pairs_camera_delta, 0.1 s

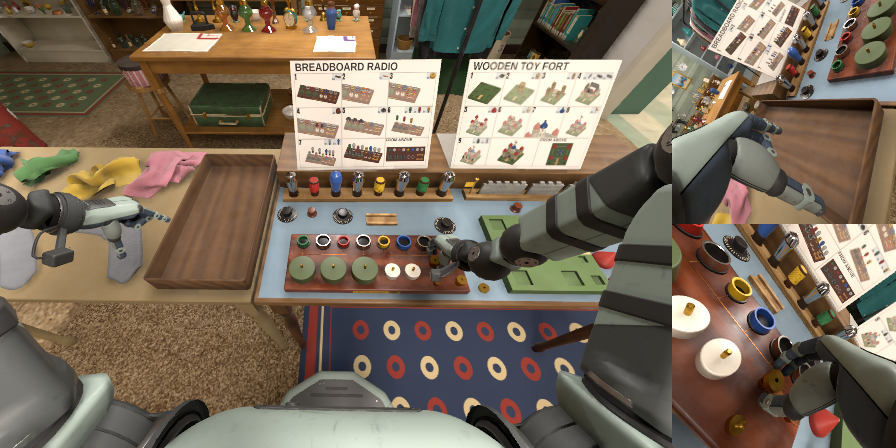R 256 93 656, 0 59 81, -8 -80 59, 34, tips 12 16 104, 20 62 106, 5 63 105, -8 34 55. L -380 23 507, 0 59 81, -52 69 -50, 61, tips 12 11 103, 13 -89 104, 5 -36 62, -9 -34 55. Base. Camera 1397, 0 -59 -80

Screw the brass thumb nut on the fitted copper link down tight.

R: position x=+0 y=-2 z=+1 rotation rx=-0.1 ry=-13.9 rz=-18.9 grip=+1 thumb thumb_x=+0 thumb_y=-1 thumb_z=+1 index index_x=+0 index_y=+0 index_z=+0 middle middle_x=+0 middle_y=+0 middle_z=+0 ring ring_x=+0 ring_y=+0 ring_z=+0 | L: position x=+0 y=+0 z=+0 rotation rx=+0.0 ry=-0.1 rz=+0.0 grip=+1 thumb thumb_x=+0 thumb_y=+0 thumb_z=+0 index index_x=+0 index_y=-1 index_z=+0 middle middle_x=+0 middle_y=+0 middle_z=+0 ring ring_x=+0 ring_y=+0 ring_z=+0 | base forward=+0 left=+0 turn_left=+0.0
